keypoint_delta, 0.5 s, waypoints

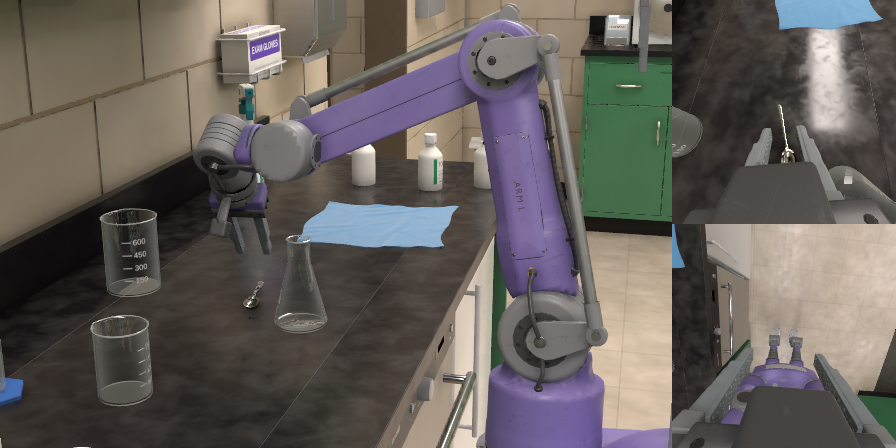R 508 208 1507, 0 100 0, 96 0 -29, 80. L -141 484 1505, 9 81 59, 99 0 -16, 32. Camera 578, -1 29 96, 100 2 0

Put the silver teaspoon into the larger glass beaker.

R499500500 L496584501502499500502499501
